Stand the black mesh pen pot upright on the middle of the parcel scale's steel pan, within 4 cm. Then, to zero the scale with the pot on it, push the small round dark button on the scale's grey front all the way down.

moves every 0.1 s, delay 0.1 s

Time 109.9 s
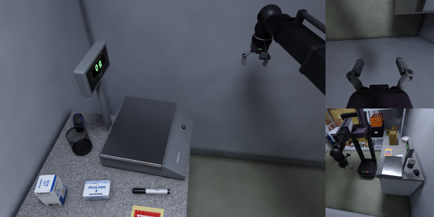C547 R591640443500600501401500514070e596591418

hold
R495500497499502501500
R487500492498504503500
R476500484497507505500
R466499476496511507500
R458498471495513509500
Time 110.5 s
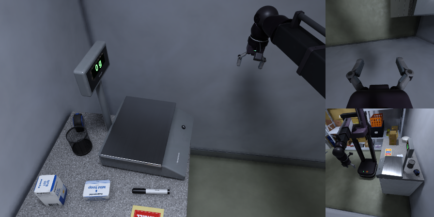C547 R584640438495600498403495522070e593591416

R454497469495514510500
R454497469494514510500
R453496469494514510500
R453495469494514511500
R453494469495515511500
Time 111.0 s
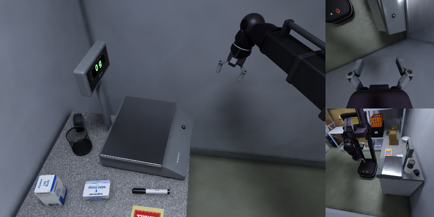C547 R559638422476597492414482547070e580591403

R453493469495515510500
R452493469494514510500
R452492469494514510500
R453492470495514510500
R453491470495514510500
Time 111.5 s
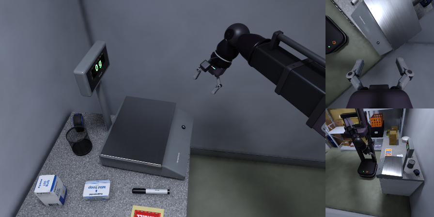C547 R534635405457590492434475570070e567591388

R453491470495514511500
R452491470495513511500
R452490471495513510500
R452489472495513509500
R452489472495513509500
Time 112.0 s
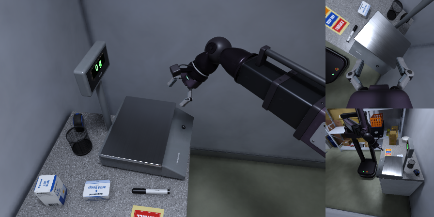C547 R508630389440580497458472586070e553591371

R452489472495513510500
R452490472495513510500
R451489474495513509500
R450489474495513509500
R450489476496512509500
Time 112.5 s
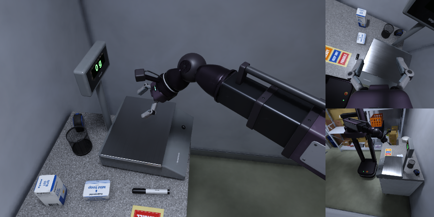C547 R482625373428569505485476596070e537591355

R449489477496512509500
R448489480496512509500
R447489482496512509500
R446490486496511508500
R445490491496511508500
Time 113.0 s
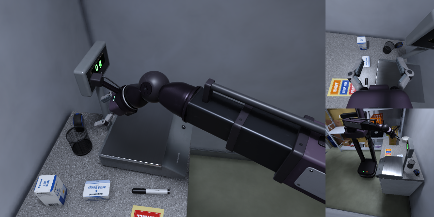C547 R454620362420558517509484598070e517591340

R444490499496511508500
R445491508496511508500
R448492518496510507500
R452492527497509507500
R459493532497508506500
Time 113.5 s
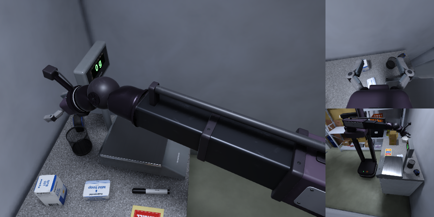C547 R425615365418549529530494595070e490591338

R465494533498507505500
R475495528498506504500
R484497520
R492498511500502501500
R498498505500501501500
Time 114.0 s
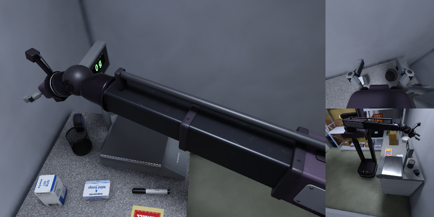C547 R411613379418544535539500592070e473591349

R500499501
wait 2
R500501500
R500504500e500505500
R500509500e500509500
R500514500e500514500
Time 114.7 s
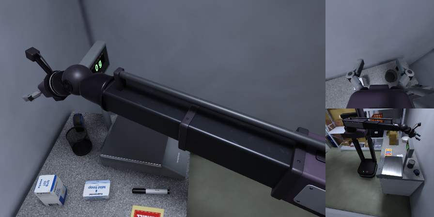C547 R410614380417544536540500592070e473593350

R500519500e500518500
R500522500e500521501
R500526500e499522501
R500529501e498522501
R500528501e499522501
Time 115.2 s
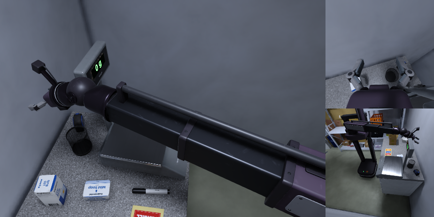C547 R410625380418545535540500592070e472605350

R501526500e500522500
R501526500e500522500
R500526500e500522500
R500525500e499522500
R500525500e500522500
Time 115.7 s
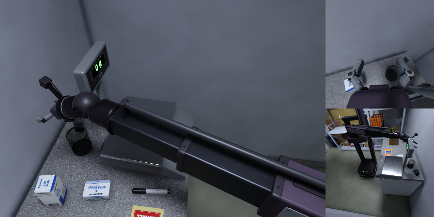C547 R410637380418546535540500592070e472615350

R500525500e500522500
R500525500e500522500
R500525500e500522500
R500527500e499522501
R500526500e499522501
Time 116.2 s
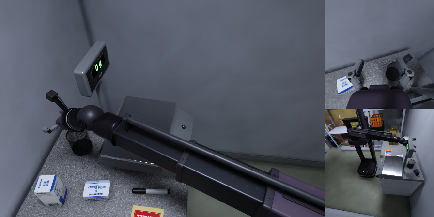C547 R410649380418545535540500592070e472627350

R500525500e500522500
R500526500e500522501
R500526500e500522501
R500526501e500522501
R500526501e500522501
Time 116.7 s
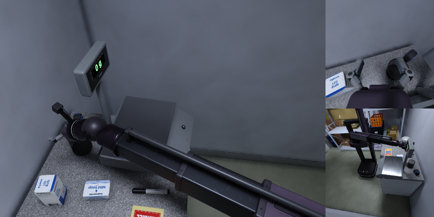C547 R410662380418546535540500592070e472640350

R501525500e500522500
R500525500e500522500
R500524500e500522500
R500521500e501522500
R500516500e502518499
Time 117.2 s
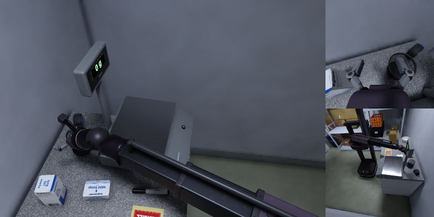C547 R410675380418545535540500592070e472655350

R500510500e501511500
hold
hold
R502501506500500499489
R504503512500500498478
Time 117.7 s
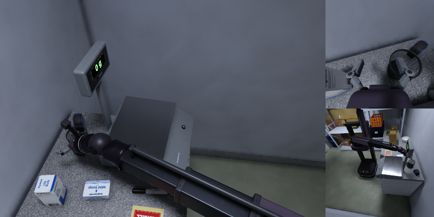C547 R410679380417544536540500592070e473657350

R504507515498500496500
R503512513497499493475
R501514510496500491500
R500514507496500492488
R500511504497500493500
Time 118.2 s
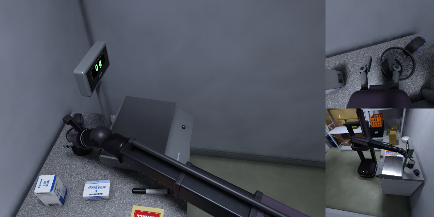C547 R412683386422553534539500592037e471657357

R500508502498500494500
R500504500
hold
hold
R500500500500500500474
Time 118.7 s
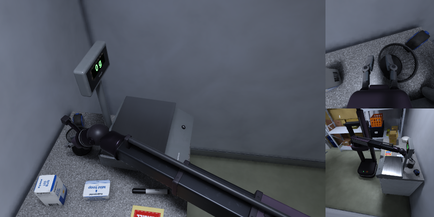C547 R412687387427560532539500592026e469657358

hold
hold
R500500501
hold
hold
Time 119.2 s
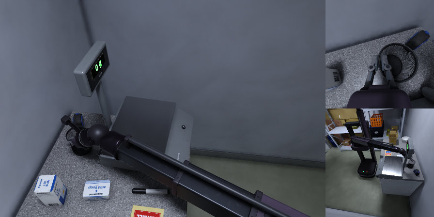C547 R412687387427560532539500592006e469657359

hold
hold
R500498500
R500493500e500493500
R500485500e500485500
R500477500e501480499
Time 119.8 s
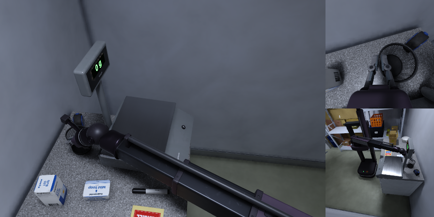C547 R412685387427560531539500592006e469656359

R500471500e502477499
R500470500e503477499
R501472500e502478499
R501474500e501478500
R500475500e500478500
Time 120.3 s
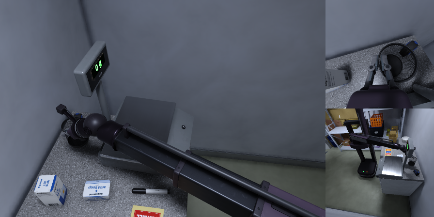C547 R412672387426559532539500592006e470644358

R500474500e500478500
R500476500e500478500
R500481500e498479501
R500490500e498488501
hold
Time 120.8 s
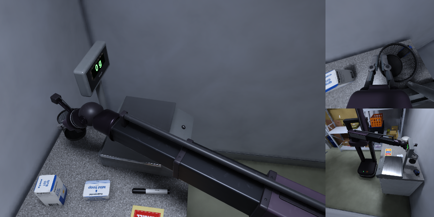C547 R412661387427560531539500592006e469632359

hold
hold
hold
R508492495502500505500
R517486490504500509500
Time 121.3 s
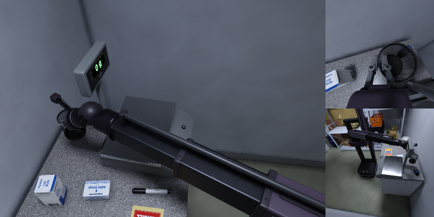C547 R412661387426560532539500592006e469631359

R528485483504500509500
R534489479503500507500
R539494478
R543497480
R546499484
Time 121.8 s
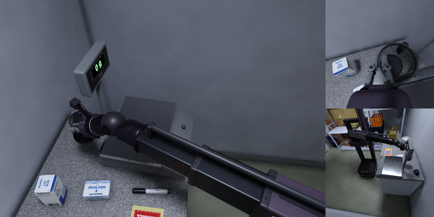C547 R429655377420549534539500592006e487631348

R547500489
R548500495
R548500502
R547500509
R546500515
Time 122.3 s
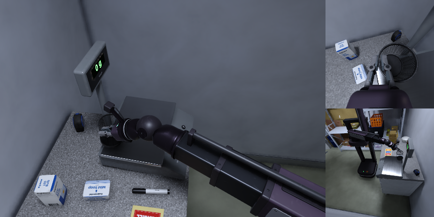C547 R455655374420549534539500592006e512631343

R543500520
R539501524
R532504525499500498500
R524507524499500496500
R514510520498500494500
